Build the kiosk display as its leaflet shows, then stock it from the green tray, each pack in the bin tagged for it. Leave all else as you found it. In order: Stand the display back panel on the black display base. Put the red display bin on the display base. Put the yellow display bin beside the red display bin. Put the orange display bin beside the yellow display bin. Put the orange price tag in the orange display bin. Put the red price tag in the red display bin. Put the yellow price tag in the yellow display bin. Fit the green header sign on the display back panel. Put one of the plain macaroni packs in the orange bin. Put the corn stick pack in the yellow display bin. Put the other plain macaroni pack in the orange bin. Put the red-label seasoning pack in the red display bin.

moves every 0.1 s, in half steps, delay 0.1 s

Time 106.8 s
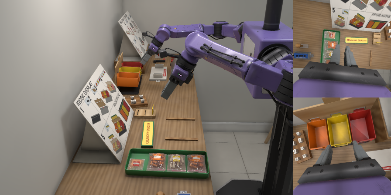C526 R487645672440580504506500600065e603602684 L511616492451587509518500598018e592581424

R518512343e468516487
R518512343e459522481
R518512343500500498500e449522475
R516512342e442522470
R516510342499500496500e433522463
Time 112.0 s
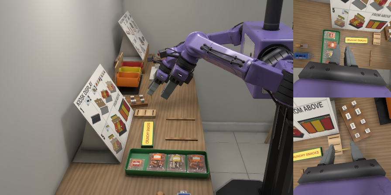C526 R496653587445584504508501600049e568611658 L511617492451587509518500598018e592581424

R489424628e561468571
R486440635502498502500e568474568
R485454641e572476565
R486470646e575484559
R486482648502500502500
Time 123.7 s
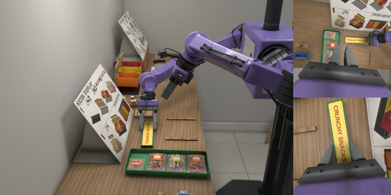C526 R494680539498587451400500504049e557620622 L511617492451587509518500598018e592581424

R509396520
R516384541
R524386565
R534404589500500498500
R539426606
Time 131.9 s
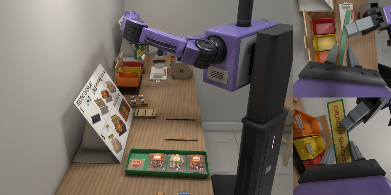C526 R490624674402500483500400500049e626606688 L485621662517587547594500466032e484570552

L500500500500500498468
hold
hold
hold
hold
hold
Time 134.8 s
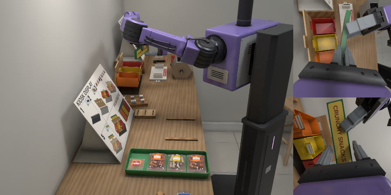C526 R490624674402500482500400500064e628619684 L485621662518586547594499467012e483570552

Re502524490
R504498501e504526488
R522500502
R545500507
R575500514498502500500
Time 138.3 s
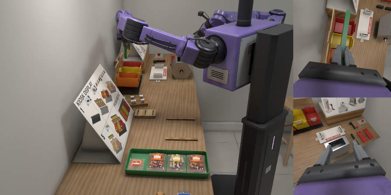C526 R566618702442565549544474586064e681588682 L466620663501586550600504493012e484569554

R574496506461534490500
R576496504459534489500
R577496502459534491500
R569496501465532492500
R557496499471526493500
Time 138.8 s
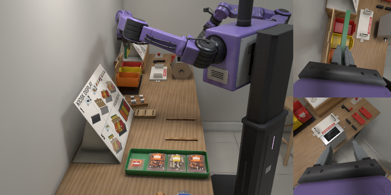C526 R580617703457580542561492578064e687587679 L466620663501586550600504493012e484569554

R538498500481518495500
hold
R508500499
hold
hold
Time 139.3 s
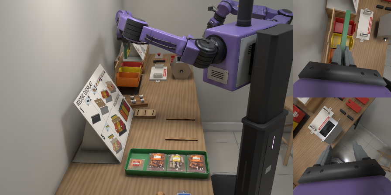C526 R588617703464586536570500571064e689587677 L466620663501586550600504493012e484569554

L489502506
L475504516
L455508527500498500500
L441512537
L432514544
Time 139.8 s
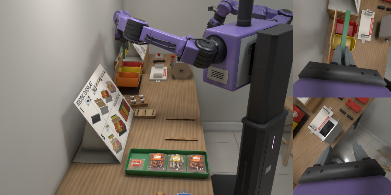C526 R588617703464586536570500571064e689587677 L462621666501587550600503493012e484570556

L432516544502498502500
L448522534
L466528521
L482524509
hold
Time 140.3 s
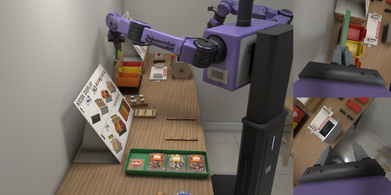C526 R588617703464586536570500571064e689587677 L452625672500587550600504494012e487575568

hold
hold
hold
L500504500
L500508500
L500512500
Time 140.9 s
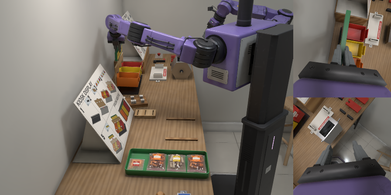C526 R588617703464586536570500571064e689587677 L451626672499586550600504494012e487576568

L500514500
hold
hold
hold
hold
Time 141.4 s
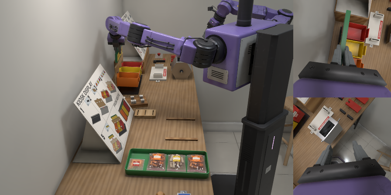C526 R588617703464586536570500571064e689587677 L451628672500586550600504494012e487577569

L500510498
L500520498
L498526500
L498524500
L500516500
L500508500
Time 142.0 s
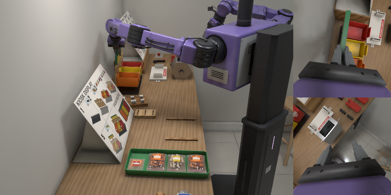C526 R588617703464586536570500571064e689587677 L451632672500586550600504494012e486579568

hold
hold
hold
L500506500500500498520
hold
hold
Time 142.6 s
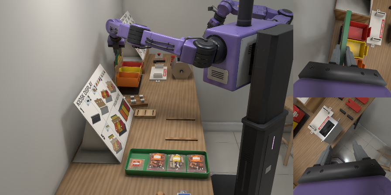C526 R588617703464586536570500571064e689587677 L451632672499586550600504494031e486579568

L500498500500500500500
hold
hold
hold
hold
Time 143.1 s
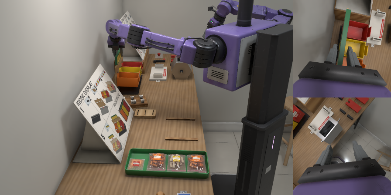C526 R588617703464586536570500571064e689587677 L451633672500586550600504494032e486579568

L500482500
L500462500
L500442498
L501430496
L499418492
L500406488
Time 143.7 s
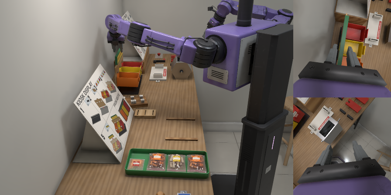C526 R588617703464586536570500571064e689587677 L451625672500586550600504494032e487576568

L500408488
L501418492
L501444496
hold
hold
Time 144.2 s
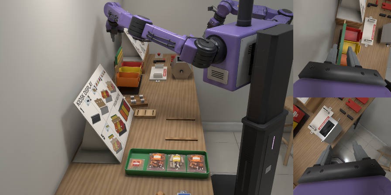C526 R588617703464586536570500571064e689587677 L451609670500586551600504494032e488570568

hold
hold
hold
B498500504
B491500514
B481499530
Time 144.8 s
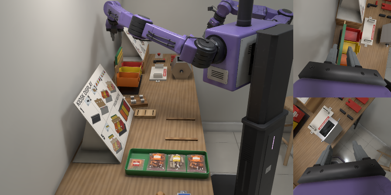C526 R588617703464586535570500571064e689587677 L451609670500586550600504494032e489569568

L499496492 B470499546
R499494492 B461498560
L502494488 B455497569
L501496494 B451497577
L500500498500498500500 B449496578
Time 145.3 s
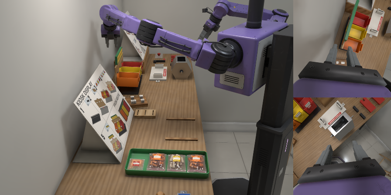C526 R576617687459586529558500582064e680587678 L447609632492586550599504510032e501569537

R500500500 B449496576
B452497572
B458498561
B466498551
R499504506 L499502506 B476499538
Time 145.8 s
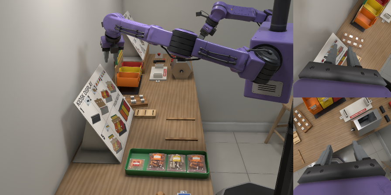C526 R565616657453586518536500593064e667587676 L454608572479586546593504536032e529569494

R499504506 L497504508 B487499521
B495500508
L496502510500502500500 B500500510
R499502504 B501500521
L500498498 B501500535
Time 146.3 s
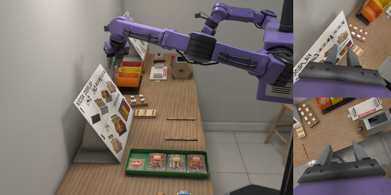C526 R562617649452586514528500596064e663587675 L458609555476586544590504543032e540569483

L499500492500500500500 B500500547
R499498494 B500500556
B500500565
R498500500 L500500498 B500500572
R498500500 B500500579
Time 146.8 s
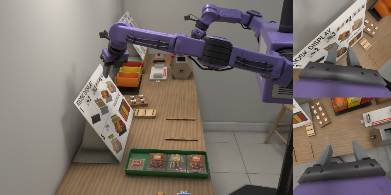C526 R545616634450586506512500599064e641587676 L457609524469586540582504557032e550569466

B500500583
R501498496500498500500 B500500585
B500500586
B500500585
B500500582
